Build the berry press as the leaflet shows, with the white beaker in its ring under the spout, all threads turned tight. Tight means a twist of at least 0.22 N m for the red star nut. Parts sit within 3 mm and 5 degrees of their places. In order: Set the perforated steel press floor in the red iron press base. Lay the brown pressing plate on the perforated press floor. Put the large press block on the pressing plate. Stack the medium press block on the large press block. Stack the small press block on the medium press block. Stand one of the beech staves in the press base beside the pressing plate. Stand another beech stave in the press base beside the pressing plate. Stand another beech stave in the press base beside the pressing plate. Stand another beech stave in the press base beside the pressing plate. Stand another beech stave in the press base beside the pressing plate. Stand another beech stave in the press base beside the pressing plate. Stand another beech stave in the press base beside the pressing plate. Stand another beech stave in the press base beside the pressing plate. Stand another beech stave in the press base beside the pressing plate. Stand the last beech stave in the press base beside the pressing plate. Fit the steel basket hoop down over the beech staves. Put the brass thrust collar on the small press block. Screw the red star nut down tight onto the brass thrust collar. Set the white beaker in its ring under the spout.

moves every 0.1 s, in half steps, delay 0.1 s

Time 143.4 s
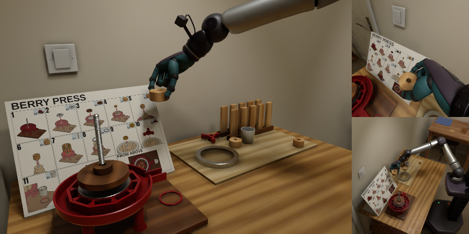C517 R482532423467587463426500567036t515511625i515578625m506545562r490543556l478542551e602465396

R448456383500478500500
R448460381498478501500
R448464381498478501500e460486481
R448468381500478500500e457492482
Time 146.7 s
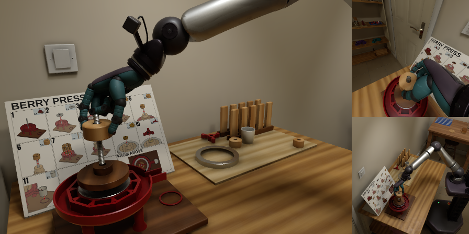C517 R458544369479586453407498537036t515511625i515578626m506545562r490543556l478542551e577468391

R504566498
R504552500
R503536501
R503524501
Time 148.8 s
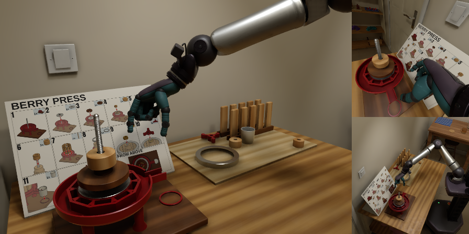C517 R483553400487593466405498531050t515502625i515591626m506543574r490541564l478540558e601476403

R590516595515494493500e571524516
R591518593516494492500r500499501e568528515
R591520593517494494500e567528511
R590522591517492494500e563528508
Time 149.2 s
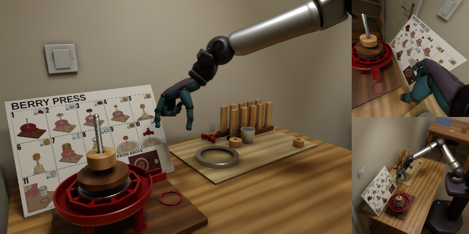C517 R499556418491596475404498527050t515502625i515591626m506543574r490540566l479539559e614480405

R590524591517492494500e561528507
R592524590517494494500e558530506
R592526590517494494500
R592528590517494494500
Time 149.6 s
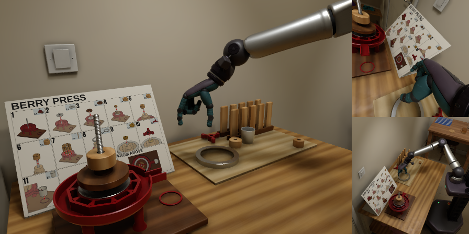C517 R517561437496599486403499522050t515502625i515591626m506543574r490540566l479540559e625485406

R589528589518492496500
R591530588518492496500
R590534586518492496500
R590536586518494496500e542544501
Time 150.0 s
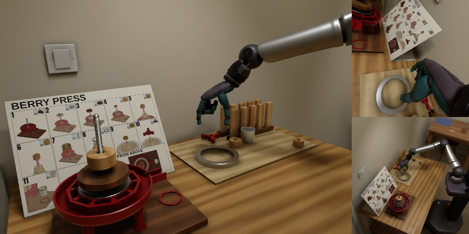C517 R531566451498600496402499518050t515502625i515591626m506543574r490540566l479540559e633492407

R587538583520494495500e538550502
R582542579518494496500
R570542567518492496500
R557540553514494498500
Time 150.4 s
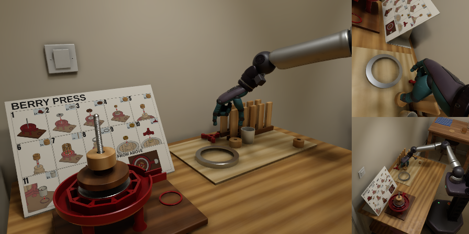C517 R547573466501600506401500514050t515502625i515591626m506543574r490540566l479540559e640501407

R537534533510496498500
R522528519
R510516507
hold
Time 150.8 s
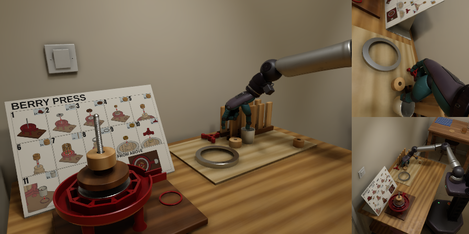C517 R553580473501599512401500512050t515502625i515591626m506543574r490540566l479540559e641505407

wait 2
R499498498
hold
Ri500501500m500500501
Rt500497500i502505500m500501511
Rt500491500i505510500m499513534
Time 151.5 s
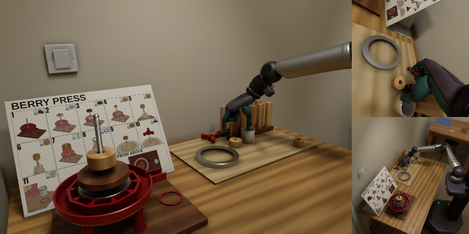C517 R553580473502599512401500512051t515502625i515592626m506543577r490540566l479540559e641505407

Rt500487499i506513499m499544548
Rt500489498i507510498m500558538
Rm501544518
Rm501525501
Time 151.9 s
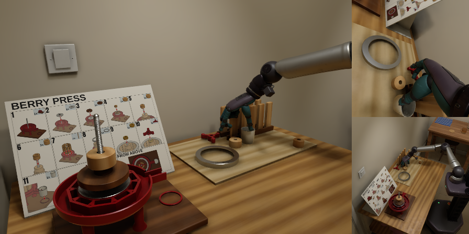C517 R553580473502599512401500512095t515489623i523603625m505595626r490540566l479540559e641505407

Rm501511499
hold
Rt500516502i500492500m500487501
Rt500518502i500490500m500487501
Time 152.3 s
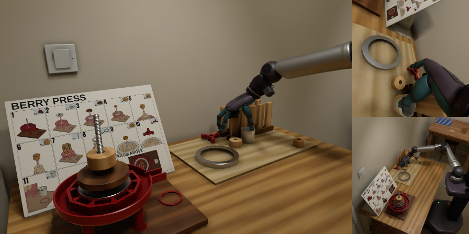C517 R553580473502599512401500512096t515488623i524602626m506606625r490540566l479540559e641505407

Rm500488500
Rt500510500i500492499m500490499
Rt500505500i500497500m500496500
Ri500496500m500495500
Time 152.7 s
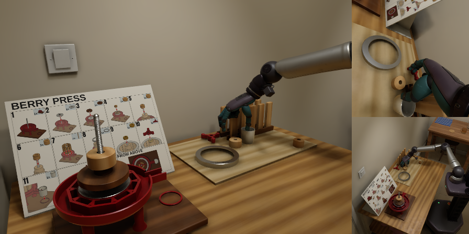C517 R553580473502599512401500512065t515508625i523588625m506587625r490540566l479540559e641505407

Ri501500500m500499500
Rt501504500i500497500m500497500r500500499l500500499
Rt500499500i500501500m500499500r500500501l500499500
Rt500504500i500498500m500497500r500500499
R501502497t500499500i500497500m500499500r500500501l500500501
R501512497t500503500i500498500m500498500r500501500
R500524496t500498500i500498500m501500500r500500501
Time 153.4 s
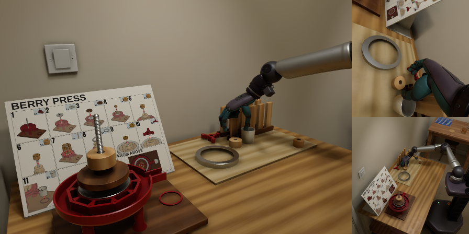C517 R553581473502599512401500512059t515511625i524585626m506584625r490540566l479539560e641505407

R500536496
R500544496m500501500
R500548496
R500542496
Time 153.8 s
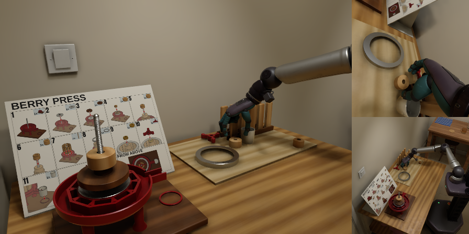C517 R553588473502599512401500512060t515510625i524584626m506584625r490540567l479539560e640509408

R500536496
R501524497
R499512498
hold
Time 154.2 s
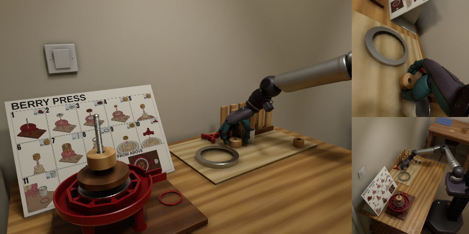C517 R554593473502599512401500512060t515510625i524584626m506585625r490540567l479539560e640512409

hold
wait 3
R498498496
R497498495
hold
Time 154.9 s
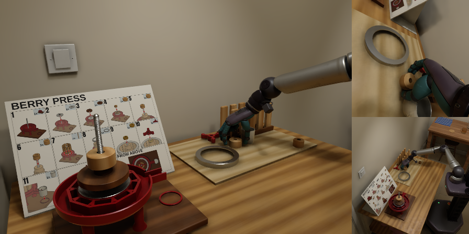C517 R553594473502599512401500512060t515510625i524584626m506585625r490540567l479539560e640512409

hold
hold
Rt500504500i500496500m500495500
hold
Ri500495500m500495500
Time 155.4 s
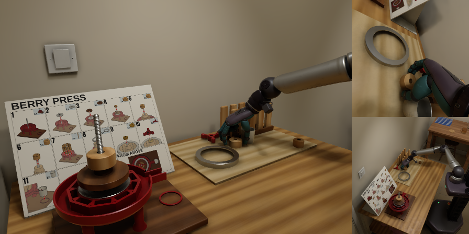C517 R553594472502599512401500512054t515512625i524581626m506581625r490540567l479539560e640512409

Rt500504500i500495500m500495500
Rt500504500i500495500m500495500
Ri500495500m500495500
Rt500504500i500495500m500495500
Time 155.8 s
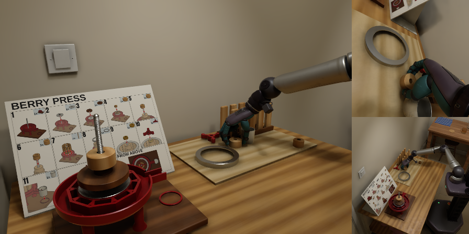C517 R553594472502599512401500512045t515516625i524575626m506575626r490540567l479539560e640512409

Rt500499500i500494500m500498500
Rt500501500i500499500
Rt500506499i500498499m500498499r500500499l500500499
Rt501512498i499497499m500496498r500500497l500500497
Rt501514498i499495499m500495498l501500497
R499496498t501512498r500500497
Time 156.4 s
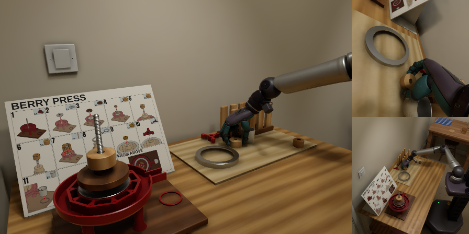C517 R553594472502599512401500512042t515517624i524574625m506574625r490540565l478539558e640512409

R499484498i499493499m500493499r500500497l501501497e502498499
R498468496r500500497e504490498
R489448485r500500497
R475434470503502501500t500512498r500500497l500500498
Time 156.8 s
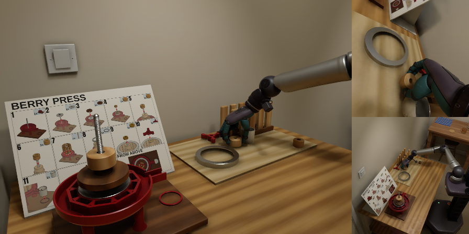C517 R553591472502599512401500512041t515517624i524573625m506573625r490540561l479540555e640510408

R456424448502506499500
R442420432500508500500i500494499r500501497l500500498
R430420420500508500500
R426424415500508500500e460402481
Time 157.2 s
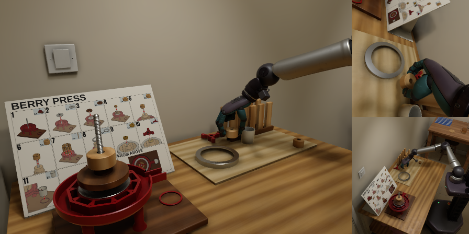C517 R545578463502599512401500515041t515517624i524573625m506573625r490540558l479540553e638494406

R422428412500508500500r499501499l500501499e452404478
R422430412498508501500
R422432411498508501500
R421434409500508500500r500501499l500501499
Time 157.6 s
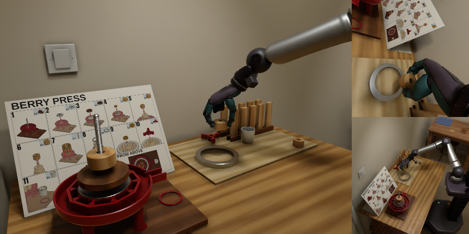C517 R529564447503599512402500521041t515517624i524573625m506573625r490541557l478541552e628477401

R421436409500508500500
R421438409500508500500e425418451
R421440409500508500500e426428448
R421440409500508500500e426434444
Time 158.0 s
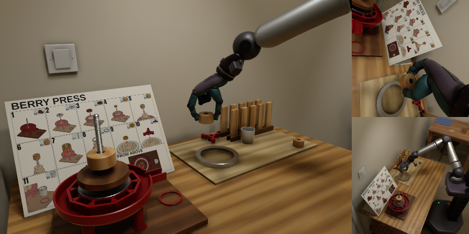C517 R517554433503599512403500525041t515517624i524573625m506573625r490542556l478542551e615461393

R418440408501508502500e425440442
R418442408500508500500
R418444408500508500500
R418444408500508500500
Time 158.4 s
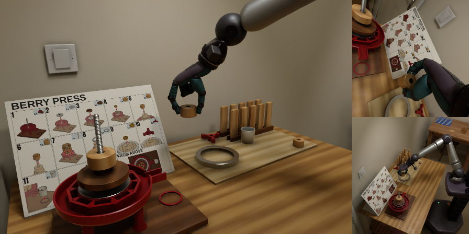C517 R502544417504599512405500530041t515517624i524573625m506573625r490542556l478542551e602451382

R420446407500508500500
R418446408501508502500e438478451
R418448408501508502500e439486458
R417450406500508500500e436492461
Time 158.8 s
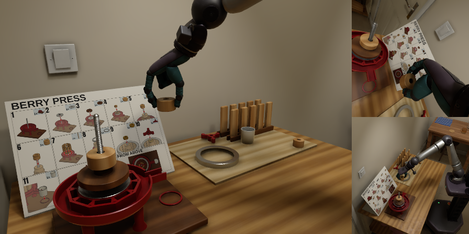C517 R487535401504599512406500535041t515517624i524573625m506573625r490542556l478542551e591447373

R417452406500510500500e434498462
R417454406500510500500e431504465
R419458405501510502500e430510468
R421464409501508502500
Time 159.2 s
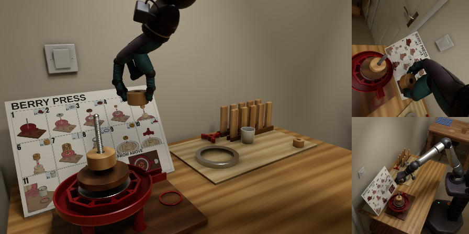C517 R472527384505599511408500540041t515517624i524573625m506573625r490542556l478542551e579447367

R430476420501508502500
R443488434500506500500
R464502455500504500500
R482514475t502512498i499494499r500501500
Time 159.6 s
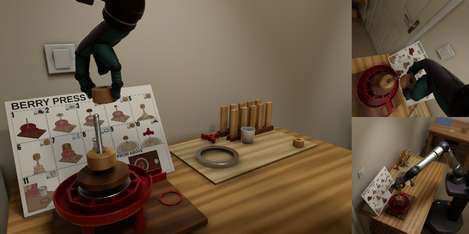C517 R459523369505599511410500545041t515517624i524573625m506573625r490542556l478542551e568450362

R494514492
hold
hold
hold
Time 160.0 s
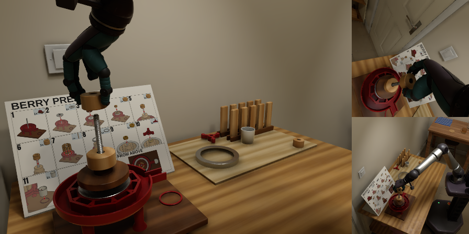C517 R457525368505599511411500545041t516517624i524573625m506573625r490543556l478542551e566451362

hold
hold
R505498502
R506498504t500512498
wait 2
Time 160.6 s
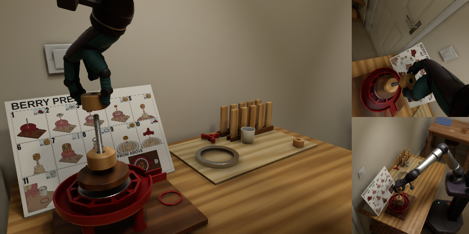C517 R458525369505599511411500545041t516517624i524573625m506573625r490543556l478542551e567450362

R504498500
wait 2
R504508498
R504516498501502502500
R502526499
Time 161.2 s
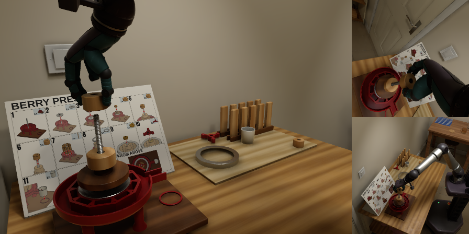C517 R458527368505599511411499545041t516517624i524573625m506573625r490543556l478542551e567450362

R502530499
R502540499t499512498m500494498
R504552498
R504564500e480520509
